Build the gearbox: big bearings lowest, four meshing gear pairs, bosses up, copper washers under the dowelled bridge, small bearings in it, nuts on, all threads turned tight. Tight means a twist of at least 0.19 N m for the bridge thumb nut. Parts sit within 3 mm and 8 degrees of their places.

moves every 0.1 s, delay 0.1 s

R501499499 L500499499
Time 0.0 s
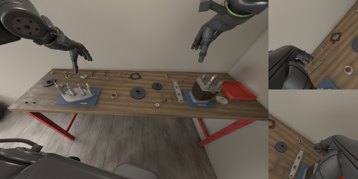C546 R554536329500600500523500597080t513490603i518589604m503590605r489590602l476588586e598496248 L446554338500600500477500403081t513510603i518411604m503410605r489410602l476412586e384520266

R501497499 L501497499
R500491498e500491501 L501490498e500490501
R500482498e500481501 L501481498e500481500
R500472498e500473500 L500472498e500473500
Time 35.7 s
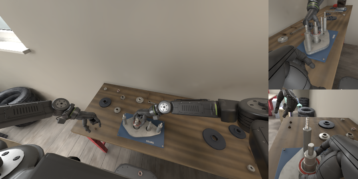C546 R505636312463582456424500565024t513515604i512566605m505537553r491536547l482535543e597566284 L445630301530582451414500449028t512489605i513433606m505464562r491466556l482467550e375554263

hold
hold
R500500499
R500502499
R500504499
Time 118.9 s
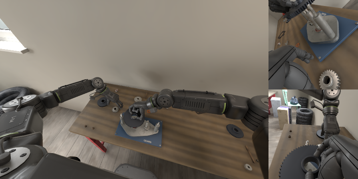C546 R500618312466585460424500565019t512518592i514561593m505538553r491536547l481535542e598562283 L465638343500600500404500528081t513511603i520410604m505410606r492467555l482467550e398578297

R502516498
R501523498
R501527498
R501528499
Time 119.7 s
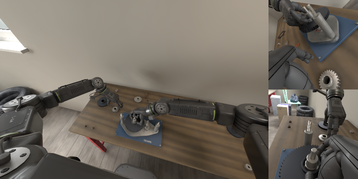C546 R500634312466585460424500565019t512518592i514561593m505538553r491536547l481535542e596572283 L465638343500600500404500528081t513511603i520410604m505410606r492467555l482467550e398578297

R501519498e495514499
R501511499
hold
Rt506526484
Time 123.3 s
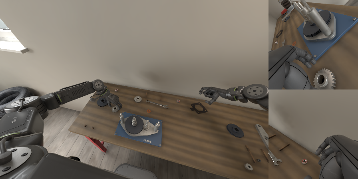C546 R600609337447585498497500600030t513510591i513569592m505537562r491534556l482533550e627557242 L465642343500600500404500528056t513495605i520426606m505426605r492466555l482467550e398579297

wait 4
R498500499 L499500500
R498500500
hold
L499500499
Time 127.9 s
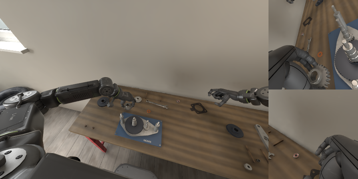C546 R612609334447585498497500600030t513510591i513569592m505537562r491534556l482533550e627559239 L492621331499600501404499473039t512488605i521437605m505436605r491465547l482465543e399575300

L548483478500477499500
L551483477500476499500
L552484477500477499500e557507529
L546486479500481499500e555496528
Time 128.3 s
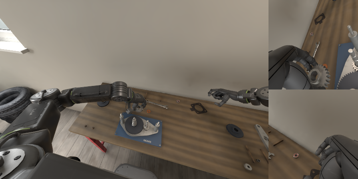C546 R612609334448585498497500600030t513510591i513569592m505537562r491534556l482533550e627559239 L509616324499600500414499449039t512488605i521437605m505436605r491465547l482465543e412580308

L537489483500486499500e546488523
L522493489500492500500t503481497i498511498r500499500e530491514
Le514494507
hold
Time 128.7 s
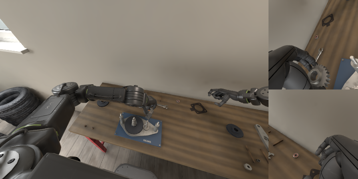C546 R612609334447585498497500600030t513510591i513569592m505537562r491534556l482533550e627559239 L521613319499600500423500436040t513489605i520437605m505436605r491465547l482465543e427578316

L498499499500500499500
hold
hold
B500499500
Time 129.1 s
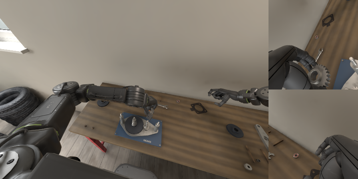C546 R612609334447585498497500600030t513510591i513569592m505537562r491534556l482533550e627559239 L521612319500600500424500436040t514489605i520436605m505437605r491464547l482465543e429577316

Lt500481496 B500494500
B500487500
B500480500
R502500499501500500500 B500473500
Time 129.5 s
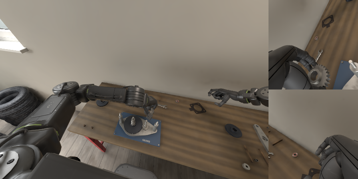C546 R612609334448585498497500600030t513510591i513569592m505537562r491534556l482533550e627559239 L521612319500600500423500436039t513489604i520436605m505436605r491464547l482465543e429577316

B500467500
B500461500
B500455500
B500450500
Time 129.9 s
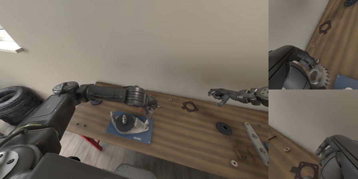C546 R612609334448585499497500600030t513510591i513569592m505537562r491534556l482533550e625559240 L521612319500600500423500436039t513489604i520436605m505436605r491464547l482465543e427577317

B500446500
B500442500
B500438500
B500435500
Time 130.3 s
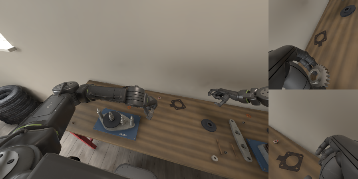C546 R612609334448585499497500600030t513510591i513569592m505537562r491534556l482533550e624559240 L521612319500600500423500436039t513489604i520436605m505436605r491464547l482465543e426577317

B500432500
B500431500
B500431500
B500431500
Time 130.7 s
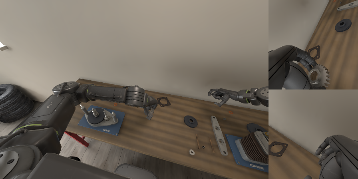C546 R612609334448585499497500600030t513510591i513569592m505537562r491534556l482533550e624559240 L521612319500600500423500436039t513489604i520436605m505436605r491464547l482465543e425577317

B500431500
B500433500
B500435500
B500438500
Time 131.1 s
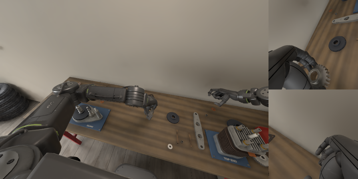C546 R612609334448585499497500600030t513510591i513569592m505537562r491534556l482533550e624559240 L521612319500600500423500436039t513489604i520436605m505436605r491464547l482465543e425577317

B500441500
B500445500
B500450500
B500455500
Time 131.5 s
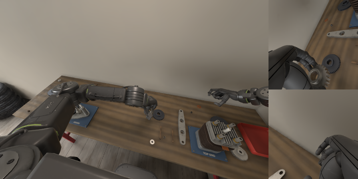C546 R611609335448585499497500600030t513510591i513569592m505537562r491534556l482533550e624559240 L521612319500600500423500436039t513489604i520436605m505436605r491464547l482465543e425577317

B500461500
B500467500
B500474500
B500480500
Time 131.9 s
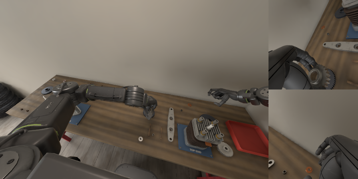C546 R611609335448585499497500600030t513510591i513569592m505537562r491534556l482533550e625559240 L520612319500600500423500436039t513489604i520436605m505436605r491464547l482465543e426577317

B500487500
B500494500
hold
hold
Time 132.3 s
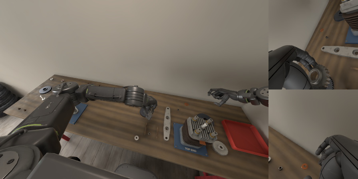C546 R611609335448585499497500600030t513510591i513569592m505537562r491534556l482533550e626559240 L520612319500600500423500436039t513489604i520436605m505436605r491464547l482465543e427577316

hold
hold
hold
hold
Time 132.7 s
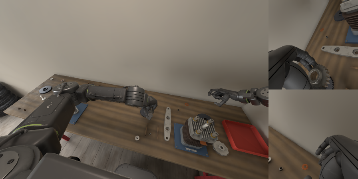C546 R612609334448585499497500600030t513510591i513569592m505537562r491534556l482533550e627559239 L521612319500600500423500436039t513489604i520436605m505436605r491464547l482465543e429577316

hold
hold
R500507496
R503516492
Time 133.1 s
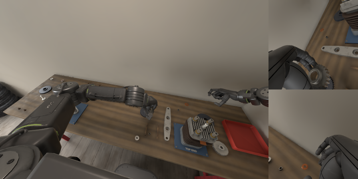C546 R612609334448585499497500600030t513510591i513569592m505537562r491534556l482533550e627559239 L521612319500600500423500436039t513489604i520436605m505436605r491464547l482465543e428577316

R507530486
R510539482
R511547479
R511551479
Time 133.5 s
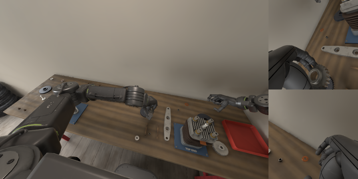C546 R614620330448585499497500600030t513510591i513569592m505537562r491534556l482533550e627561238 L521612319500600500423500436039t513489604i520436605m505436605r491464547l482465543e428577316

R510552480
R509551482
R506543487
R503533492
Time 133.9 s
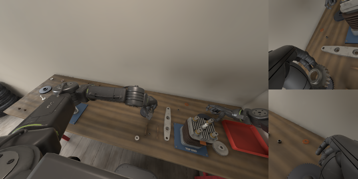C546 R618637324447585499497500600030t513510591i513569592m505537562r491534556l482533550e626568236 L521612319500600500423500436039t513489604i520436605m505436605r491464547l482465543e428577316

R500519496
hold
R499502499
hold
